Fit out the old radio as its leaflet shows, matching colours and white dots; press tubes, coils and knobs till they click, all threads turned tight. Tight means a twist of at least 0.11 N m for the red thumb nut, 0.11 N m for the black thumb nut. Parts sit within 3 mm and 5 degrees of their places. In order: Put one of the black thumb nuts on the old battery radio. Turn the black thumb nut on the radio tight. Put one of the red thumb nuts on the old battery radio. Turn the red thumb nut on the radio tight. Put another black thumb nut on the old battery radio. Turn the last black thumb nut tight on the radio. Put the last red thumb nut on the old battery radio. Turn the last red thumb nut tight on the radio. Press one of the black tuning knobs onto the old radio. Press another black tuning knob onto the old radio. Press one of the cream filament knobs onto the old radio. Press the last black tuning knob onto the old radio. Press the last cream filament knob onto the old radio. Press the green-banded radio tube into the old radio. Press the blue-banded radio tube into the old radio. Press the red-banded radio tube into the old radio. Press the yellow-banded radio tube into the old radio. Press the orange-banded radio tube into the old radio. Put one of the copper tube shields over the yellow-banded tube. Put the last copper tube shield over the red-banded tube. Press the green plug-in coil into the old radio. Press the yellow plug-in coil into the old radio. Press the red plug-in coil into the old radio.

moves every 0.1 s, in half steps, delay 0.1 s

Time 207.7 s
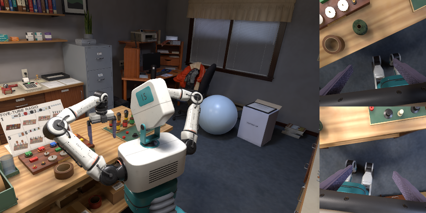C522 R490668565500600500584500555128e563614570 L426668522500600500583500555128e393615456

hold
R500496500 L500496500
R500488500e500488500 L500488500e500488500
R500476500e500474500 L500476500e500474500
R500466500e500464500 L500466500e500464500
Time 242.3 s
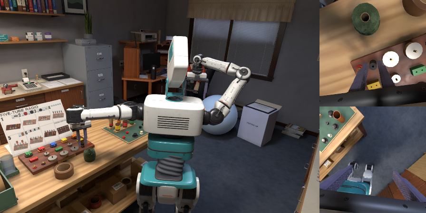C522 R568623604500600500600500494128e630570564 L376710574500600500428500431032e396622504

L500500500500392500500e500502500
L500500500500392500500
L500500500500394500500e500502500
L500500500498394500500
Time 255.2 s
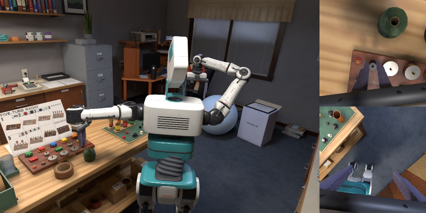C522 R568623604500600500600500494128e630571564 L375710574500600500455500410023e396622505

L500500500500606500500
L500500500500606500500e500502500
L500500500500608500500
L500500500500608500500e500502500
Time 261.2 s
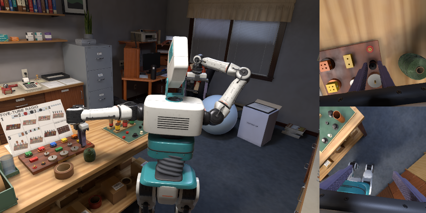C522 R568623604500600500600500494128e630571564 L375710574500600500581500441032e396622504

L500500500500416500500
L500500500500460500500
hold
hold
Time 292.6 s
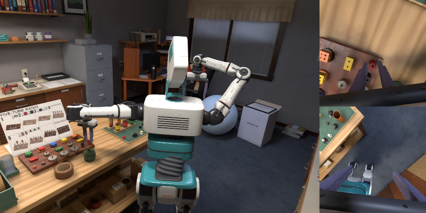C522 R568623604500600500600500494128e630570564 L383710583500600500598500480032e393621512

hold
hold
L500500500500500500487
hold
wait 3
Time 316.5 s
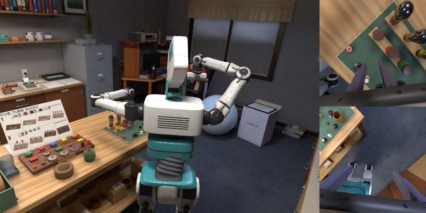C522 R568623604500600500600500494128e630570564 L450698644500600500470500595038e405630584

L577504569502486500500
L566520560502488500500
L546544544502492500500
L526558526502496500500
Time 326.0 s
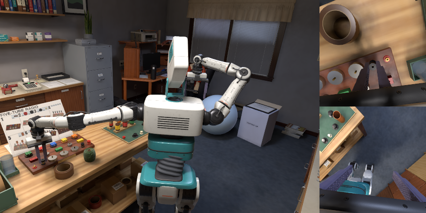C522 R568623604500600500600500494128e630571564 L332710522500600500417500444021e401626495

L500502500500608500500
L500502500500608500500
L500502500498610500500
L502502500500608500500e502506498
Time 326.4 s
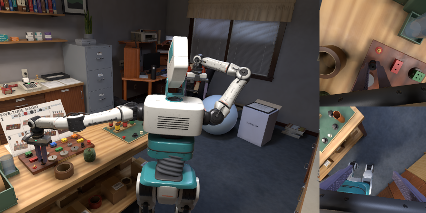C522 R568623604500600500600500494128e630571564 L332710522500600500403500523021e401627495

L502502500500608500500
L502502500500608500500
L502502500500606500500e502508498
L502502500500606500500
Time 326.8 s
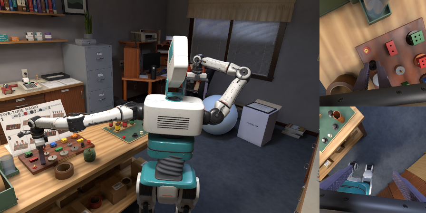C522 R568623604500600500600500494128e630570564 L332710522500600500451500587021e401628495

L502502500500600500500
L502502500500562500500
L502502500500522500500
hold
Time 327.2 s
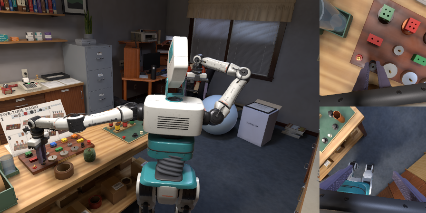C522 R568623604500600500600500494128e630571564 L332710522500600500516500599021e401628495

hold
L502502500498498500511
hold
hold
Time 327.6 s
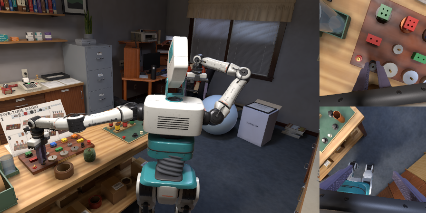C522 R568623604500600500600500494128e630571564 L332710522500600500518500598021e401628495

hold
hold
hold
L500500498500492500500
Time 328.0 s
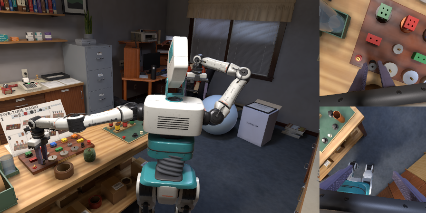C522 R568623604500600500600500494128e630571564 L332711522500600500518500598032e401628495

L500500498500454500500e500504500
L500500500500414500500
L500500500500396500500
L500500500500392500500e500500500
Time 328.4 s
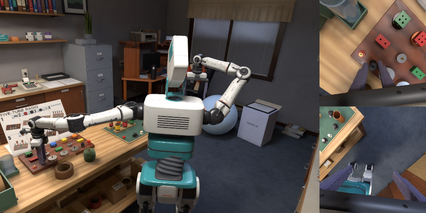C522 R568623604500600500600500494128e630570564 L332711522500600500474500596032e401628495

L500500500500392500500
L500500500500392500500
L500500500500394500500e500500500
L500500500500394500500
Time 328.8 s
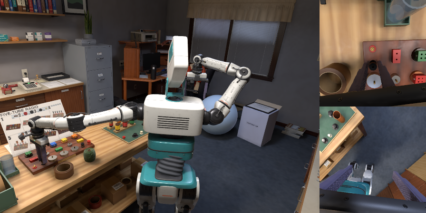C522 R568623604500600500600500494128e630570564 L332711522500600500411500546032e401627495

L500500500500392500500
L500500500500392500500
L500500500500392500500e502498500
L500500500500392502500
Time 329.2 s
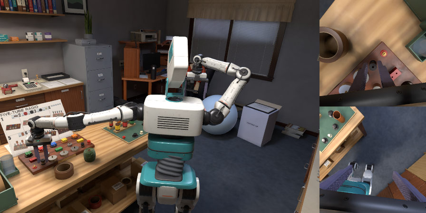C522 R568623604500600500600500494128e630571564 L332711522500600500406500466032e400626496

L500500500500392502500
L500500500500394500500e498496500
L500500500500394500500
L500500502500392500500e500498500
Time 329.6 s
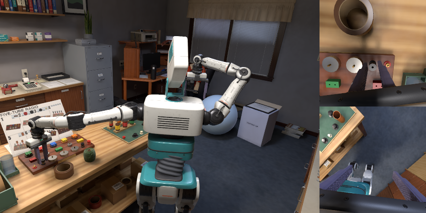C522 R568623604500600500600500494128e630571564 L332711522500600500460500408032e401626496

L500500500500392500500
L498500500500392500500
L500500500500392500500e498494502
L500500500500394500500
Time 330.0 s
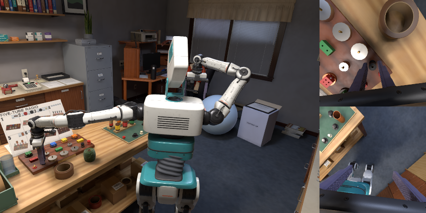C522 R568623604500600500600500494128e630570564 L332711522500600500541500409032e400624496

L500500500500394500500
L500500500500392500500e502494500
L500500500500392500500
L500500500500392500500
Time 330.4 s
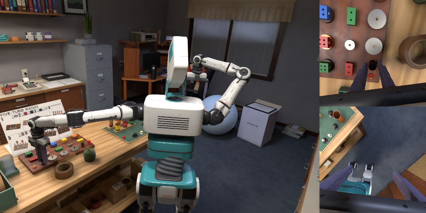C522 R568623604500600500600500494128e630571564 L332711522500600500595500468032e400623496

L500500500500392500500e496492504
L500500500500394500500
L500500500500394500500
L500500500500400500500e498492504
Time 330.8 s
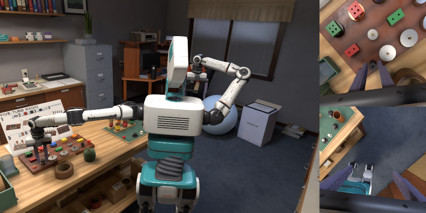C522 R568623604500600500600500494128e630570564 L332711522500600500588500547032e400621497

L502500500500438500500
L502500500500478500500
hold
hold
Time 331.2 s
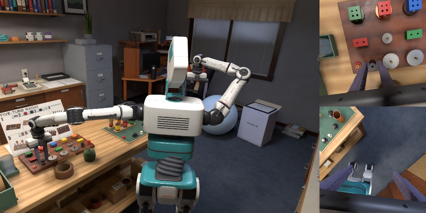C522 R568623604500600500600500494128e630571564 L332711522500600500564500577032e400619498

L500500500500502500487
hold
hold
L500500500
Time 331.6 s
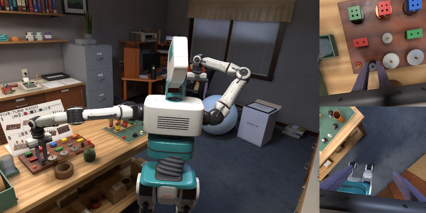C522 R568623604500600500600500494128e630571564 L332711522500600500565500576023e400619498

L500500500500508500500
L500500500500546500495
L500500500500586498500
L500500500500602498500e504512496
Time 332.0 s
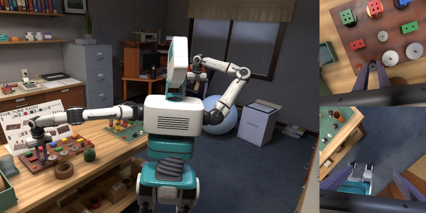C522 R568623604500600500600500494128e630571564 L332711522500600500581500558023e400619498

L500500500500606500500
L500500500500608500500e503514494
L500500500500608500500
L500500502500608500500
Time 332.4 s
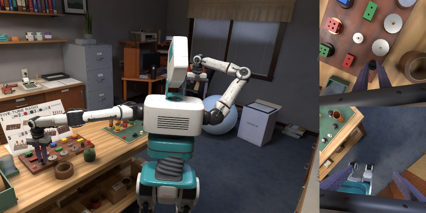C522 R568623604500600500600500494128e630570564 L332711522500600500598500481023e400622497

L502500502500608500500
L502498500500608500500e500510496
L502498500500608498500
L502498500500608500500
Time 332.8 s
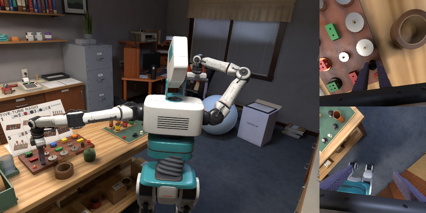C522 R568623604500600500600500494128e630571564 L332711522500600500553500415023e400624496

L502498500500608500500e502508496
L502498500500608498500
L502498500500606498500
L502498500500606500500e502506496
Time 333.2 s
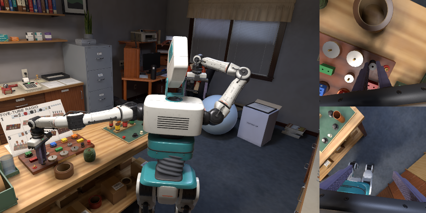C522 R568623604500600500600500494128e630570564 L332711522500600500474500404023e400625496

L502498500500608500500
L502498498500608500500
L502498498500608500500e500506500
L502498498498608500500
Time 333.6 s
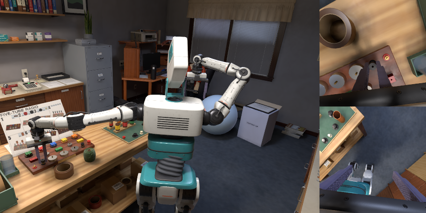C522 R568623604500600500600500494128e630571564 L332711522500600500411500454023e401626495

L502498498498606500500e498508500
L502498498500606500500
L502498498500608500500
L500498498498608500500
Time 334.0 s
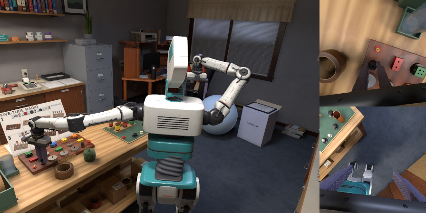C522 R568623604500600500600500494128e630571564 L332711522500600501406499533023e401628495

L500498498498608500500e498504502
L500498498500608500500
L500498498500608500500
L500498498498608500500e498506502
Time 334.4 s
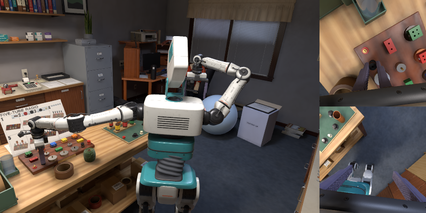C522 R568623604500600500600500494128e630570564 L332711522500600501460499592023e401628495

L500498498498600500500
L500498500500562500500
hold
hold
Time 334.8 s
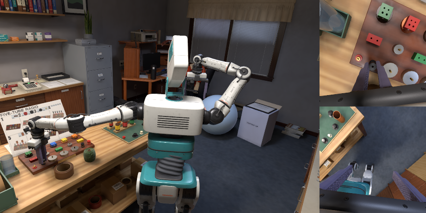C522 R568623604500600500600500494128e630570564 L332711522500600500517500598023e401629495

hold
hold
hold
L500496500
hold
hold
L500496500500500500510
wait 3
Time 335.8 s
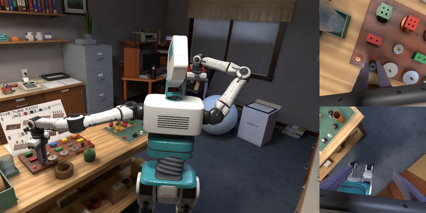C522 R568623604500600500600500494128e630570564 L332711522500600500517500598029e401629495

hold
hold
L500500500500476500500
L500500500500432500500
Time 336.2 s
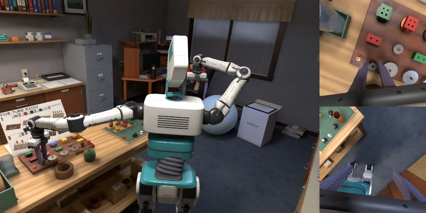C522 R568623604500600500600500494128e630570564 L332710522500600500515500599033e401629495

L500500500500402500500e502504498
L500500500500394500500
L500500500500392500500
L500498500500392500500
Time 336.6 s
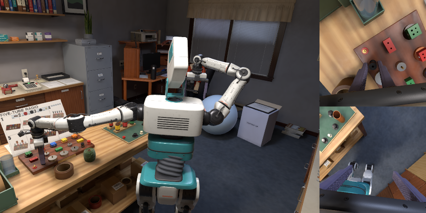C522 R568623604500600500600500494128e630571564 L332710522500600500446500584033e401629495

L500500500500394500500e502496500
L500500500500394500500
L500502500500392500500e500500500
L500502500500392500500
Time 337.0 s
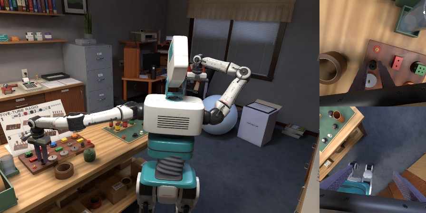C522 R568623604500600500600500494128e630570564 L332710522500600500402500517033e401627495

L500498500500392500500
L500498500500392500500e500496500
L500500500500392500500
L500500500500392500500
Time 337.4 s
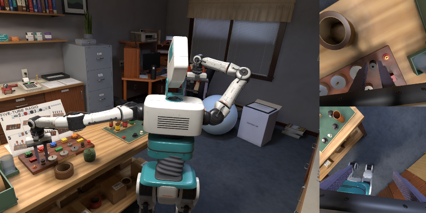C522 R568623604500600500600500494128e630571564 L332710522500600500421500439033e401626496

L500500500500394500500e500494498
L500500502500394500500
L500500500500392500500e500496500
L500500500498392500500
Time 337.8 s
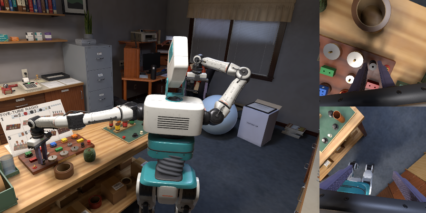C522 R568623604500600500600500494128e630570564 L332710522500600500490500400033e400625496

L500500500500392500500e500496500
L500500500500394500500
L500500500500394500500
L500500500500392500500e498492502
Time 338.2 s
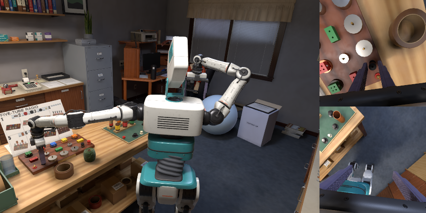C522 R568623604500600500600500494128e630571564 L332710522500600500566500425033e400624496

L500500500500392500500
L500500500500392500500e498494502
L500500500500392500500
L500500500500392500500e498496502
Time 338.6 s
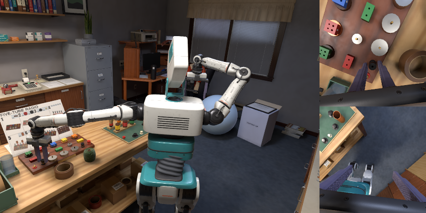C522 R568623604500600500600500494128e630570564 L332710522500600500600500498033e400622497

L500500500500394500500
L500500502500394500500
L500500500500418498500
L500500500500460500500
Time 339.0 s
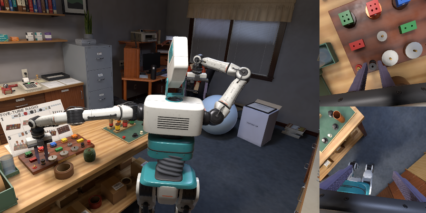C522 R568623604500600500600500494128e630571564 L332711522500600500572500570033e400620497

L500500498500490500500
hold
hold
L502500502500500500487
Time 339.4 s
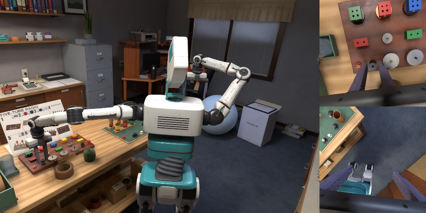C522 R568623604500600500600500494128e630571564 L332710522500600500564500577033e399619498

hold
hold
hold
hold
